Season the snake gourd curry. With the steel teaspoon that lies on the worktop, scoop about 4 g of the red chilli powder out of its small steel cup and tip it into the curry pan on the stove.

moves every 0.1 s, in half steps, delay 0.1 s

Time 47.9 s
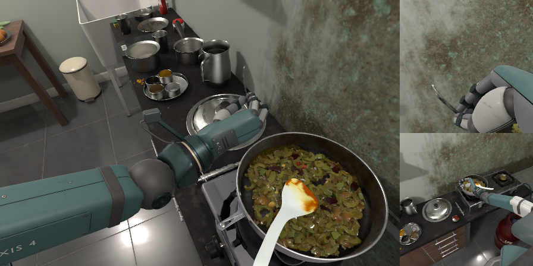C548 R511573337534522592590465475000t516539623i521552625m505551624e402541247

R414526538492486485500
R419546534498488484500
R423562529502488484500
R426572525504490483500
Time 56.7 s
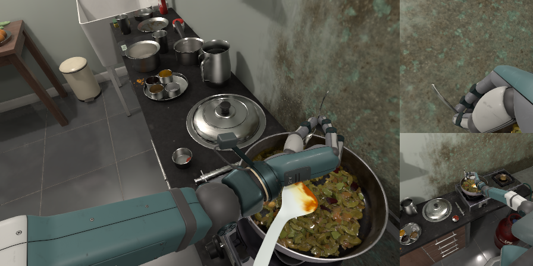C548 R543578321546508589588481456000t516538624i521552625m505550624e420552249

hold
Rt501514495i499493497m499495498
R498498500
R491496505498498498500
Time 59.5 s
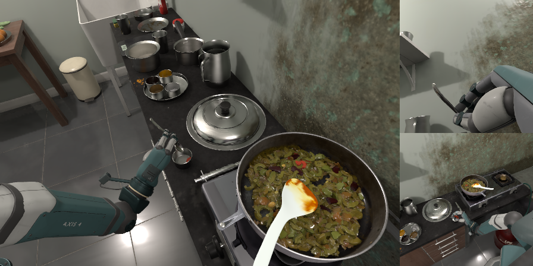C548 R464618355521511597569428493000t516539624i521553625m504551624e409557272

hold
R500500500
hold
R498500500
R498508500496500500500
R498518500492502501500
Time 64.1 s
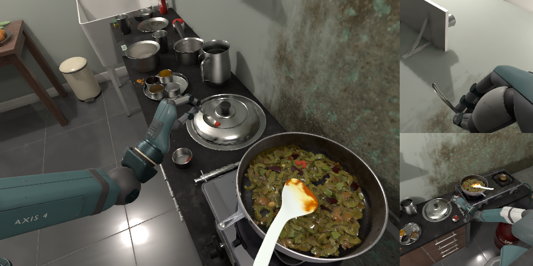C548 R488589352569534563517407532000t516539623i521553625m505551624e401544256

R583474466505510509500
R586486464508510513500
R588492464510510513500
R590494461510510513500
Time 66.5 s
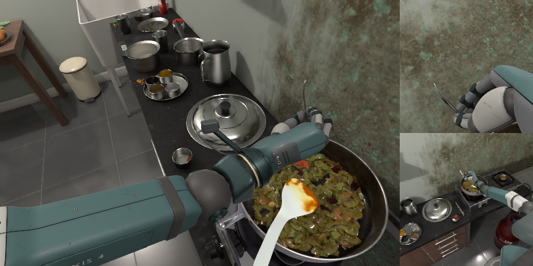C548 R540576325547526584584458466000t516539623i521553625m505551624e418550250

R512506482524502519500
R510506485520502516500
R509506489516502512500
R505504491509502507500
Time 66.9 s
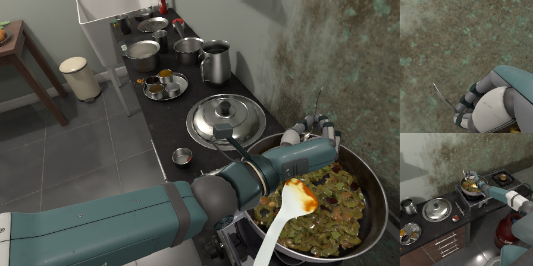C548 R542577321545516588588479458000t516539623i521553625m505551624e419551249

R504502496504502504500t501513495
hold
R500500498500500500500
hold
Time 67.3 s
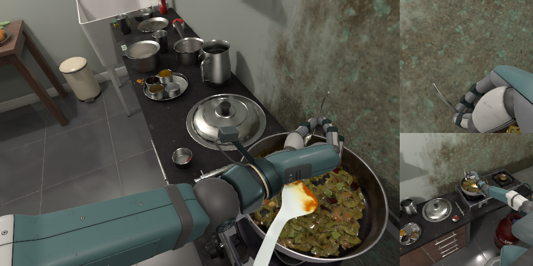C548 R543578321545515588589482457000t516539623i521553625m505551624e419551249

R498498500
R493498507496498500500
R485498514492498501500
R472496523484494504500
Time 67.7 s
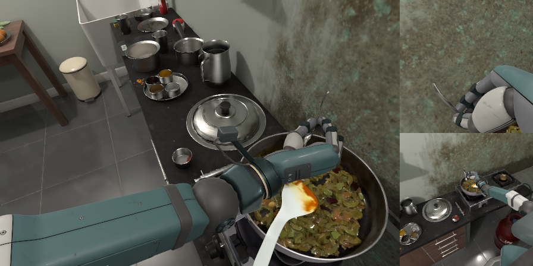C548 R542578321545516588589482458000t516539623i521553625m505551624e419550249

R460494533478492505500
R447492542472488505500
R441494549468486506500
R440494553468484506500
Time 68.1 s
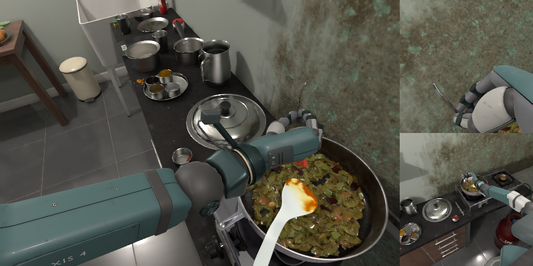C548 R534577327540530587591479466000t516539623i521553625m505551624e414547249

R442492555468484504500
R442494553468482504500
R442494553468482504500
R442494553470480503500
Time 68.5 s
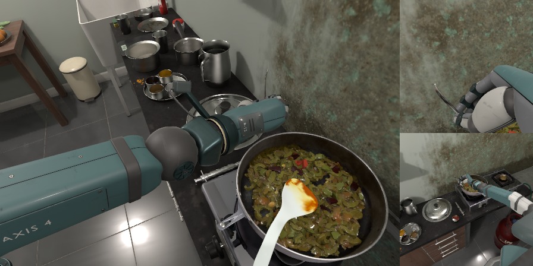C548 R520577339527553580596475485000t516539623i521553625m505551624e407544250

R444494553470480501500
R444494553470478501500
R444496553470478501500
R443496551472478501500
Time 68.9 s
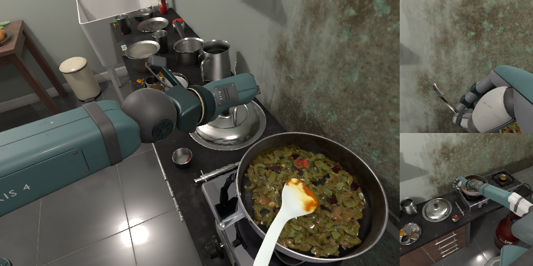C548 R509577349516569571597475502000t516539623i521553625m505551624e405544253

R443498551474478501500
R443506551474476499500
R445518551473476497500
R447536550475474497500
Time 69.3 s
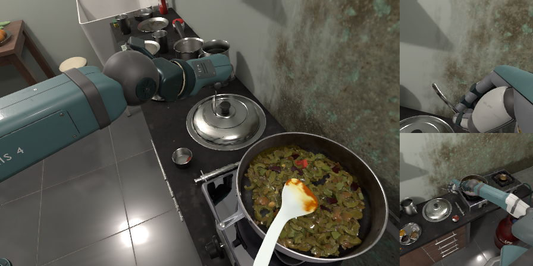C548 R497577359505582557595478523000t516539623i521553625m505551624e405546257

R447548548475474495500
R447558548477474493500
R447562546477474493500
R447564546479472492500
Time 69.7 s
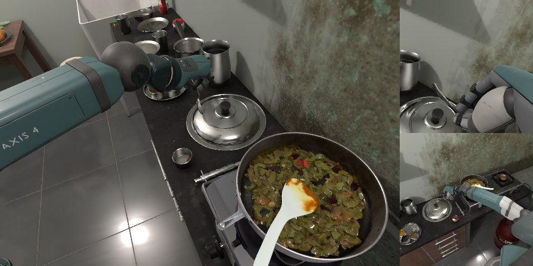C548 R486587368499591542587480545000t516539623i521553625m505551624e405549264

R447564546479472492500
R447564546479472492500
R447564546479472492500
R447564544481472492500
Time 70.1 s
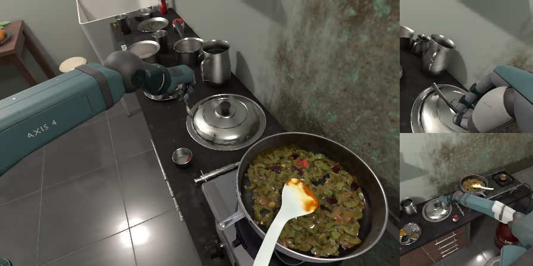C548 R475602377498597526575484564000t516539623i521553625m505551624e405554271

R447564544481472492500
R447564544481470492500
R449564544481470492500
R450566542483472492500
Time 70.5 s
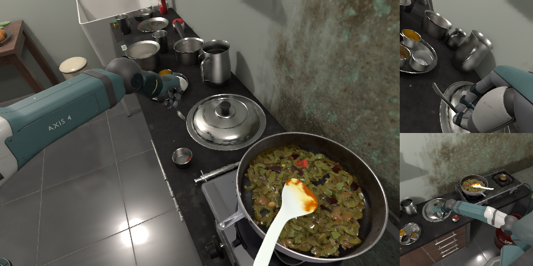C548 R465616386500599511558491581000t516539623i521553625m505551624e405560279

R452568540485474494500
R461570531487480495500
R472566521492486497500
R485554512496492498500
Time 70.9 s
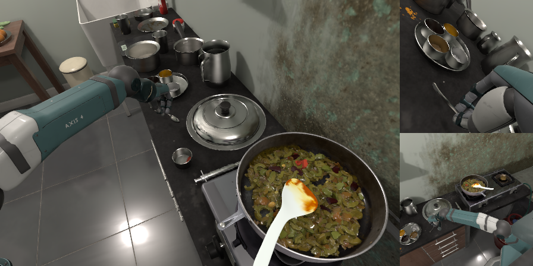C548 R455630394504600499542499591000t516539623i521553625m505551624e404569288

R493542505
R496526500
R498514498
hold
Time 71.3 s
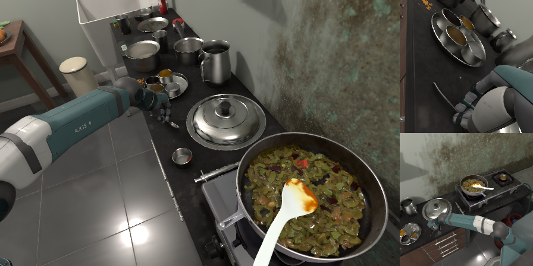C548 R453640395504600498539500592000t516539623i521553625m505551624e404573290

hold
hold
hold
Rt500510497i499495498m500495498
Rt500503499i500498499m500498499
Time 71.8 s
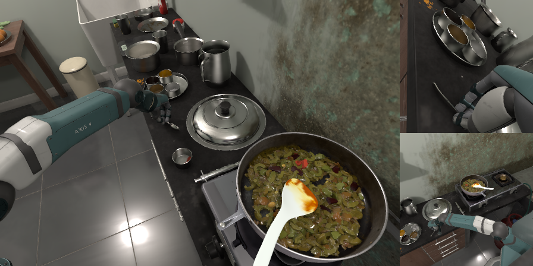C548 R453640395504600498539500592000t516539623i521553625m505551624e404573290

Rt500499500i500501500m500501500
Rt500497500i500503500m500504500
Rt500495500i500505500m500505500
R500500500t499484500i500516500m500515500
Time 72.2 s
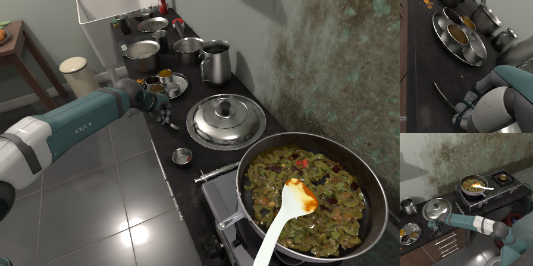C548 R453640395504600498539500592001t516537624i521555625m505552624e404572290

Rt499488500m500515501
Rt499492500m500512501
Rm499506501
hold
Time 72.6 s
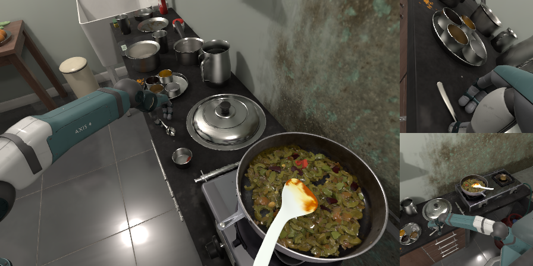C548 R453640395504600498539500592029t515524624i521569625m505568625e404573290

hold
hold
R500492500t500493500i500506500m500507500
R500482498500498498500t500481500i500518500m500518500
R501472494500496496500t500477500i500523500m500520500
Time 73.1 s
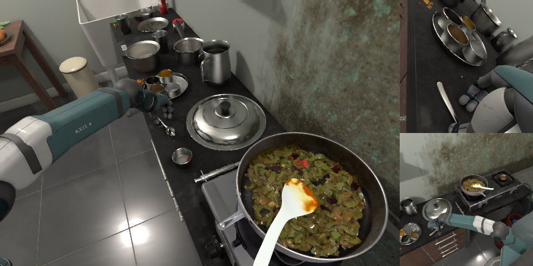C548 R453639395504600498539500592039t515520624i521574625m504574625e404572290

R501466488499494494500i500517500m500517500
R503464477499490490500t500491500
R506464465498484486500
R507472455496480480500
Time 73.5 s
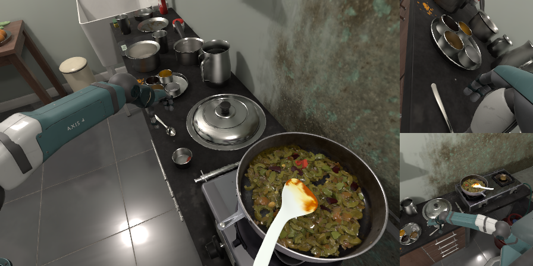C548 R454633392511599498533499595079t515500624i521594625m504594625e403565285

R508478449495476476500
R510482447495474474500
R510482445493476475500
R510486445495476474500
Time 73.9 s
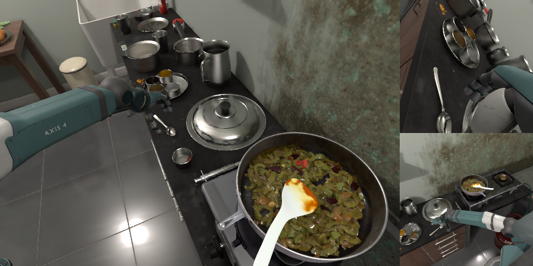C548 R456628382526597498517497598080t515499624i521594625m504594625e401557278

R511488442495478474500
R513490436497480472500
R514492432499482470500
R514494432501482470500
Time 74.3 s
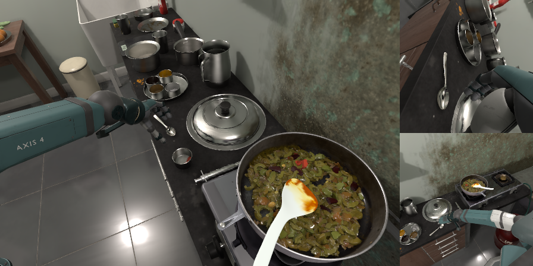C548 R459625370544590501500498600080t515499624i521594625m504594625e397549268

R512496432503484470500
R513496436501488472500
R512498444499490476500
R510500461500494482500
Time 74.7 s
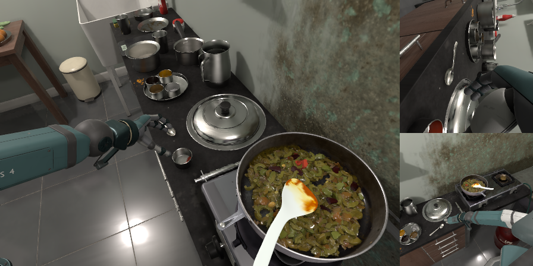C548 R463624355564576509487499599080t515499624i521594625m504594625e392541256

R509500475501496488500
R507498487499498494500
hold
R500500500
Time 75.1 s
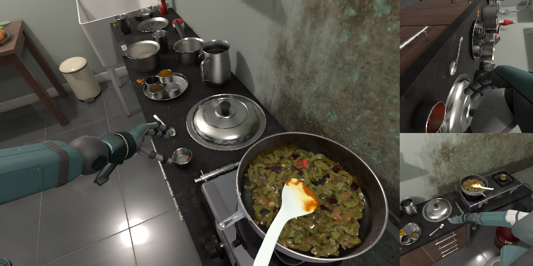C548 R464623350570571511485500599080t515499624i521594625m504594625e391540253

hold
R500502500
R504512500
R508524501500502500500
R514538502
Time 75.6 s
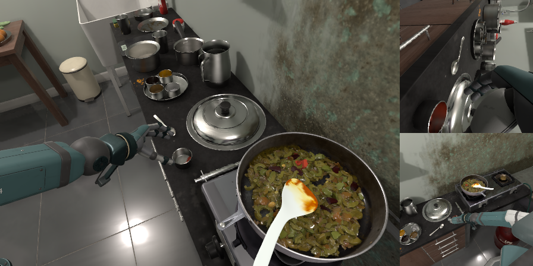C548 R465626351570571510485500599080t515499624i521594625m504594625e392540255

R518546502500502500500
R518550502500502500500
R518544502500502500500
R514532502500502500500
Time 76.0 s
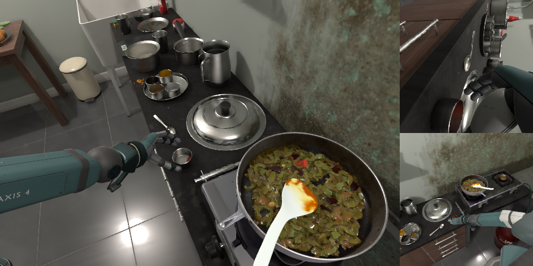C548 R468635351570571509487500599080t515499624i521594625m504594625e396543259

R510518501
R504508500
hold
hold
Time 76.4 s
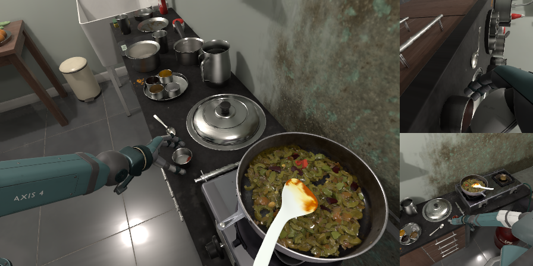C548 R470638351570571509487500599080t515499624i521594625m504594625e398545262

Rt500506500i500494500m500495500
hold
Ri500494500m500495500
Rt500505500i500494500m500495500
Rt500505500i500494500m500495500
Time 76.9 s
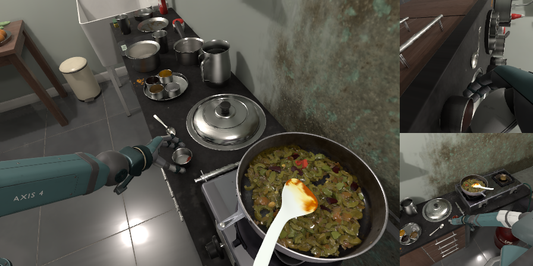C548 R470638351570571509487500599069t515505624i521588625m504589625e398545262

Rt500505500i500494500m500495500
Rt500505500i500495500m500495500
Rt500505500i500495500m500495500
Rt500505500i500495500m500495500
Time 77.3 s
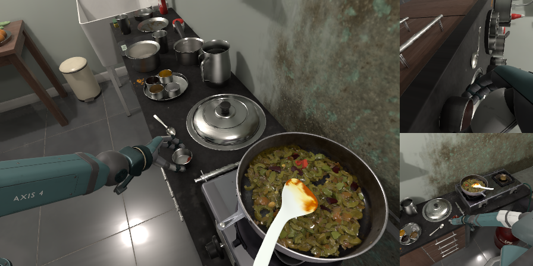C548 R470638351570571509487500599056t515510624i521581625m504583625e398545262

Rt500499500i500499500m500495500
Rt501500500m500499500
Rt501508500i500496500m500499500
Rt501517498i500491499m500497499
Rt501522497i499487498m500494498
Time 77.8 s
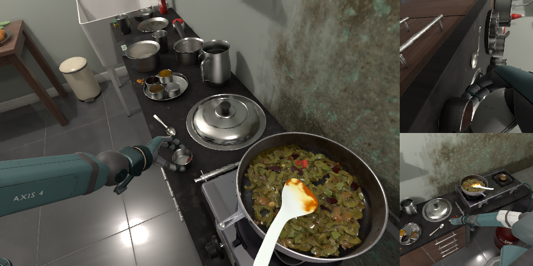C548 R470638351570571509487500599054t515511624i521579625m504580626e398545262

hold
Rt501520497i499485498m500492498
hold
hold
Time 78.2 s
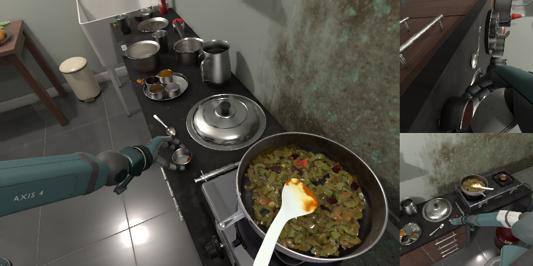C548 R470638351570571509487500599051t515513624i521578625m504579625e398545262

R500496500
R500490500502502502500
R502484500505506506500
R504482500507508509500
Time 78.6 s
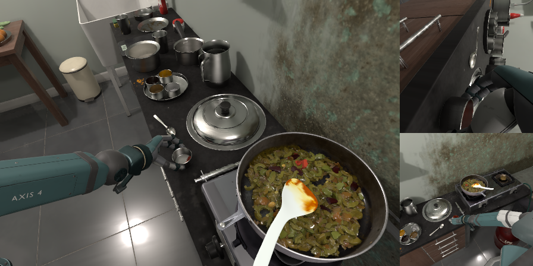C548 R470637351569572509489498599051t515513624i521578625m504579625e398545261

R504484500510514515500
R506486499512518519500
R508486499514520520500
R508488497515522522500
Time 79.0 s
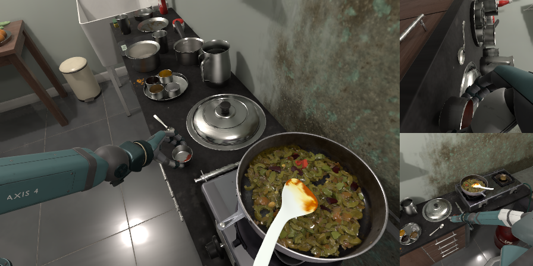C548 R471634351560579507502489599051t515513624i521578625m504579625e398544260

R508488497515522522500t500521497m501493499
R508488499515522522500
R508488499515522522500
R508490497517522522500
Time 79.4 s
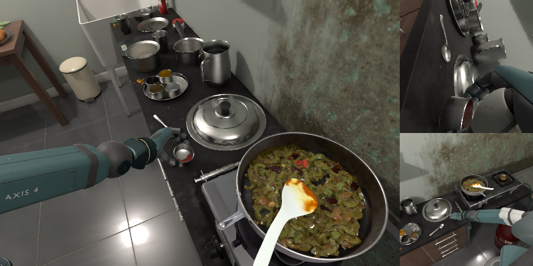C548 R472632351549587508518481597051t514513624i521578625m504579625e398544259

R510490497517524522500
R510488497517524522500
R510490497515522522500
R508490497515522522500
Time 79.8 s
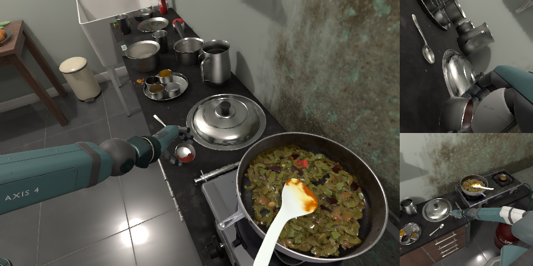C548 R473630351535593511538475589051t514513624i521578625m504579625e399544258

R508490497516522520500
R507490495516524520500
R507490495517524522500
R510490497517524522500
